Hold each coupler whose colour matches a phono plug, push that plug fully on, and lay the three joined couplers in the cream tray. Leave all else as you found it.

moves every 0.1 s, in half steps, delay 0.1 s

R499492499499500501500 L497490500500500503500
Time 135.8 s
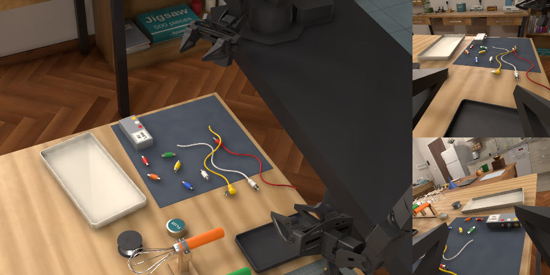C543 R499748585444508417418513556066 L543754464435527571575534556066

R499490496494498500500 L494482497497502508500
R496486490490496499500 L490472493493504516500
R493486482486490492500 L487464484485510524500
R490490473482486482500 L487456476477514531500
R490498468482480473500 L489450469470520538500
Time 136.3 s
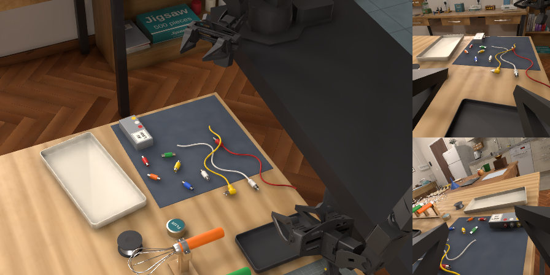C543 R500748584446507416418517554066 L543753463436527572576537554066

R493506462483476466500 L491450466466522540500
R493510459486472463500 L491452469465526541500
R494514458489470460500 L490454473463528540500
R496514456491468463500 L489464489466532537500
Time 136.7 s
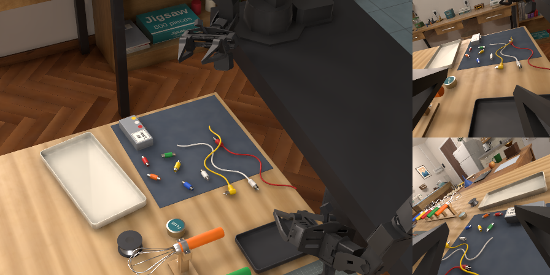C543 R499749579458508410417537542066 L543750459440529575574556537066

R494514455496464465500 L486476506468534533500
R494514455501462467500 L483482520470538533500
R493514453507460470500 L479484527470538533500
R494514452513458476500 L477486531472540531500
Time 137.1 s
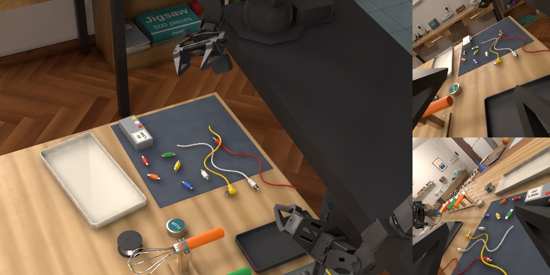C543 R499752573475512404420554527066 L543748459448533579570570517066

R494512449518456482500 L477490534472540531500
R494512449523456489500 L479494535473540530500
R493514448527458493470 L477494534473540530470
R493512448531460500500 L477494534473540530500
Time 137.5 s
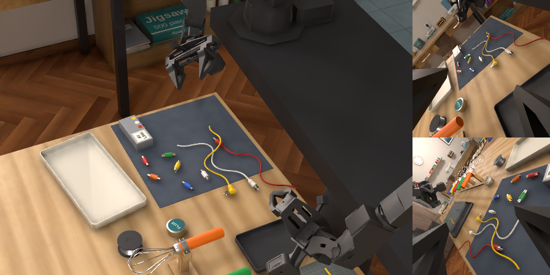C543 R500755566500521402426565514066 L541747463460538583559581492066

R493514448535462504500 L476494533472538531500
R491514449538464510500 L475494537473540533500
R490514448541468515500 L475494540476540533500
R488512446542472520500 L472496548477540531500
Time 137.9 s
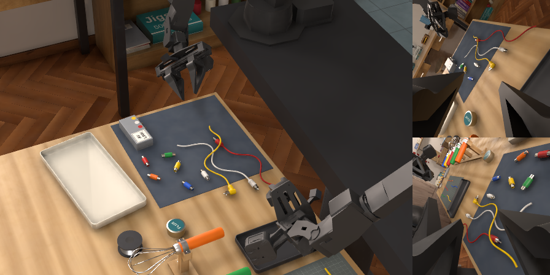C543 R499759558523540411426566510036 L538747469473546585540585467036

R486510443543478525500 L471498555477542531500
R483508441541482530500 L469500562479542533500
R481508439538486535500 L469502568479542533500
R479508436537490539500 L468502572480542534500
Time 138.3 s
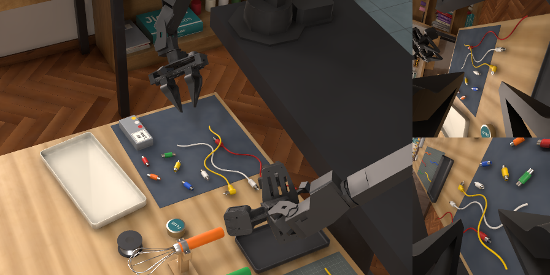C543 R498763551529562427419556516036 L534748476484553584518585450036

R479510434534494542500 L465504575482542533500
R480512429530500547500 L464504576483542534500
R481512425526502548500 L464504576482542535500
R481510419519506552500 L463502574482540535500
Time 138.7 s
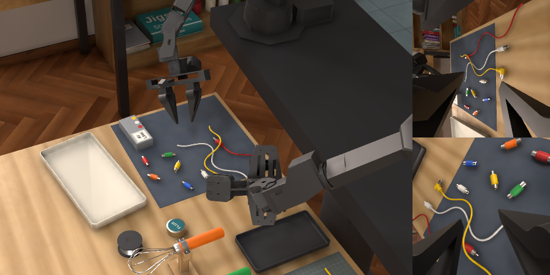C543 R496766543518580443410536523036 L530750487493559580492580440036

R480510415511506551500 L463500574485538535500
R481506419504504547500 L466498562487532533500
R484502431497502537500 L472496551490526527500
R489496449496500527500 L479492535493516518500
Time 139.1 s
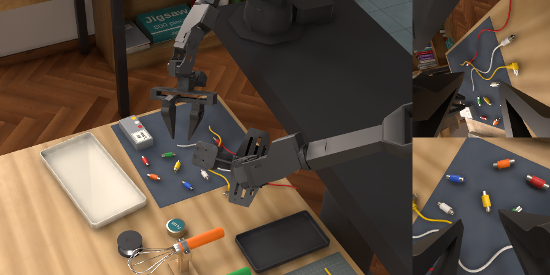C543 R493770533495588452405511530036 L526751497499566575467571438036

R491490466 L485490521
L487488513500504508500
R494484483
R494484486493500504488
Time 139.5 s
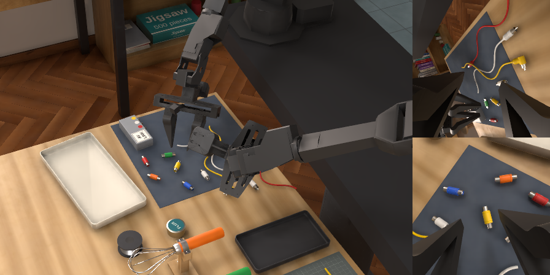C543 R493772528486587453405501531036 L524752501500568573458566438036

R494486486
R493494487
R491506489
R491520489
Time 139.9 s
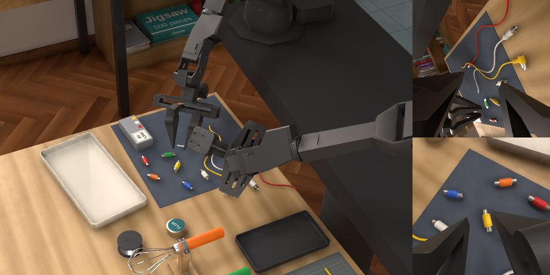C543 R492772527485586451405501531024 L524752501500568573458566438036

R490530487
R489534486
R487528484
R487518484
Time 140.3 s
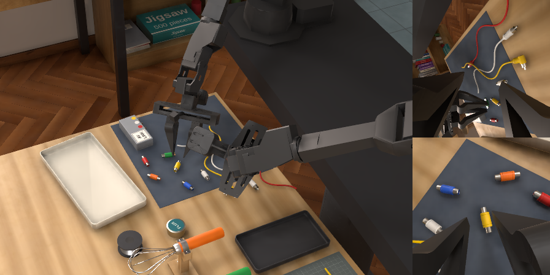C543 R492778527485586452405501530024 L524752501500568573458566438036

R489506486
hold
hold
R489486489
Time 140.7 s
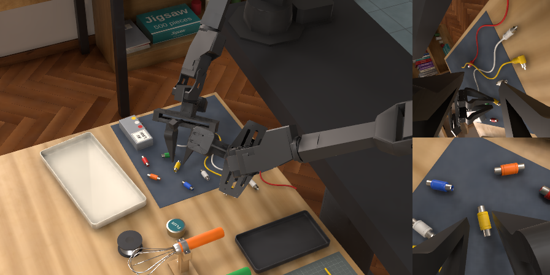C543 R492782527485586452405501530024 L524752501500568573458566438036

hold
hold
R490488490497500503500
R490492490500500503500
R491500492501500501500
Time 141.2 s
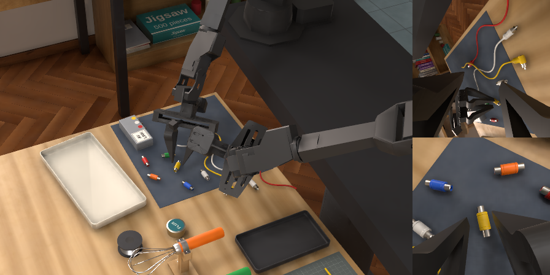C543 R492782526485586452405501530024 L524752501500568573458566438036

R493506493
R493506490
R493502487
hold
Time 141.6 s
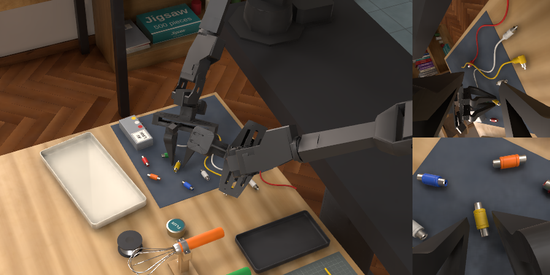C543 R492785527486588454405500530024 L524752501500568573458566438036

R490490484494500503476
hold
hold
R490490490497502503500
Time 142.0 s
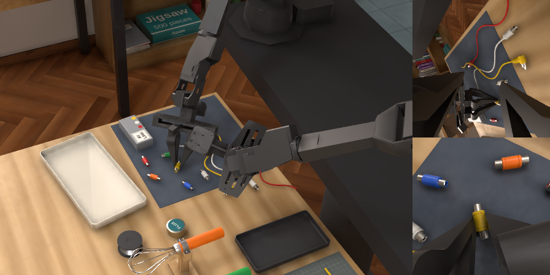C543 R492785526486587453405500530010 L524752501500568573458566438036

hold
hold
R491486492 L493488504
R493462490494500503500 L492492506499504507500
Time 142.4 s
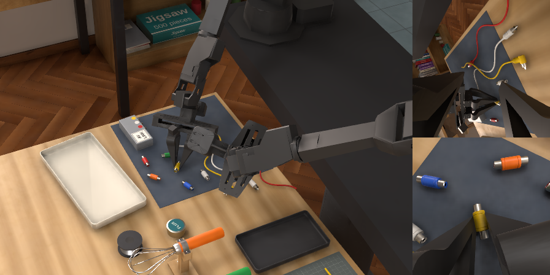C543 R492785526485587453405500530010 L524752501500568573458566438036

R494434489493500504500 L492496506496508513500
R494408489 L490504504490514518500
R491382489492498506500 L490510504483520526500
R493376490492490511500 L492516503479524530500
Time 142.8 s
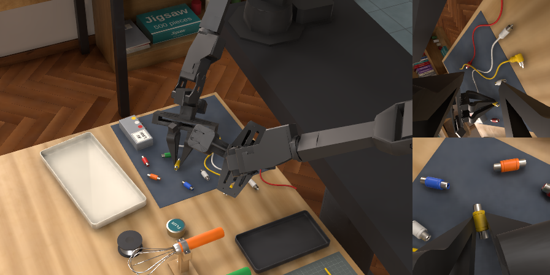C543 R492782526486588454405500531010 L524754501500571571452562438036

R494384497493480516500 L492518503476528533500
R497400503496470521500 L492520503476530533500
R499414507496464524500 L492520503475530534500
R499422510497460525500 L492520506475532534500
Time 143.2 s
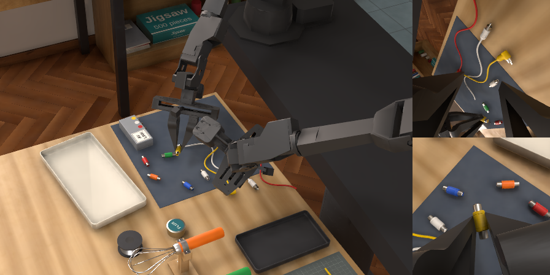C543 R492772527486587453402494519010 L524758501499579561435546439036

R500428511497458528500 L492520506476532533500
R500428511497458528500 L492522506476534533500
R500430511497456528500 L492522503477534531500
R499430513497456528500 L496524501476536530500
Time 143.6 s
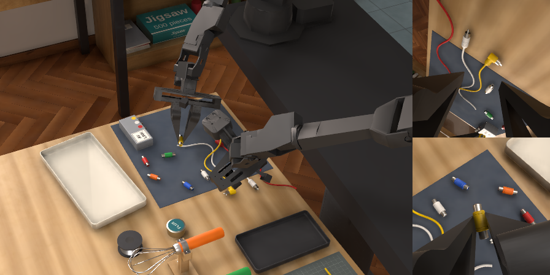C543 R493767529486586452402481495010 L524764500495587550419526447036

R500430514497456528500 L499526501476536527500
R500430514496458527500 L500528500476536524500
R501430513494458528500 L499526501477534523500
R501432513496458530500 L497520503483528520500
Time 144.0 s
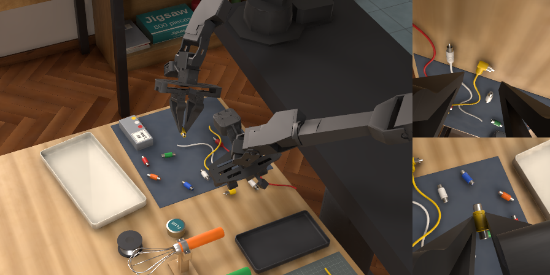C543 R494762532487586450410469470010 L524769500492592539408509461036

R503434511496458530500 L497512503487520516500
R503434514496458530500 L497504503493512510500
R503434514496458530500
R501434516496458530500
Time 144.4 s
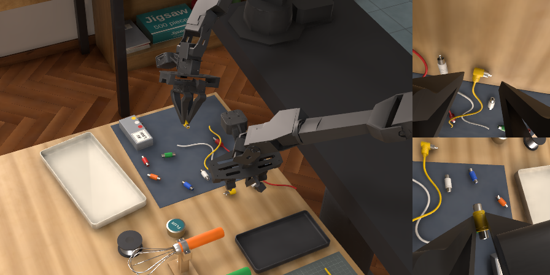C543 R495758535487585448425458449010 L524771500489594534404500471036

R501434516494458531500 L499496504500502503500
R503434517494458531500
R503434517494460531500
R503434517496460533500
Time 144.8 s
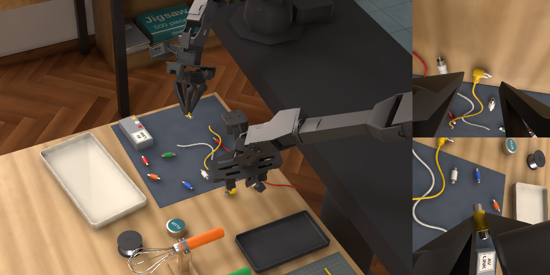C543 R496754537488583446444449435010 L524771500489594533404499472036

R503436517496460533500
R501436516496460533500
R501438516496460533500
R501438516496460533500
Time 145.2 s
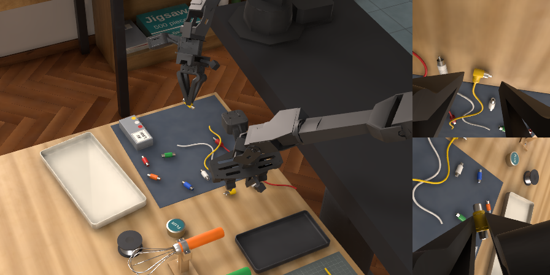C543 R497748540487582444472443423010 L524772500489594533404499472036

R503438517494460534500
R503438517494460534500
R504440518494460534500
R504442518494460534500
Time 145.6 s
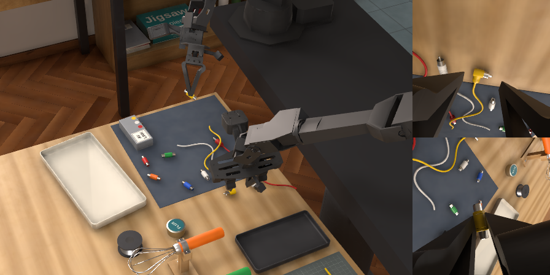C543 R498744543487580442501441419010 L524772500489594533404499472036

R504442518494462534500
R504442518494462534500
R504442518496462535500
R504442518494462537500
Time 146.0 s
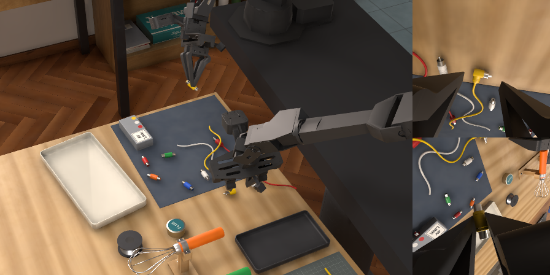C543 R499739545487578439529444422010 L524772500489594533404499472036

R504442518494462537500
R504444518494464537500
R504444518494464537500
R506444520494464537500
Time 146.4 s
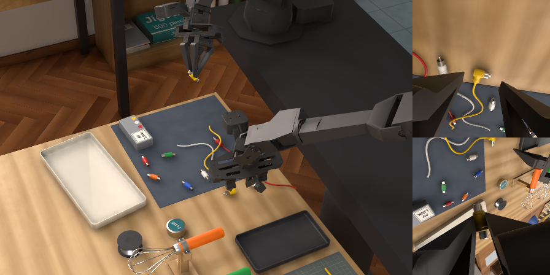C543 R499735548486576436554452431010 L524772500489594533404499472036

R506446520496464538500
R506446517496466538500
R504450516496468535500
R506454514494474528500
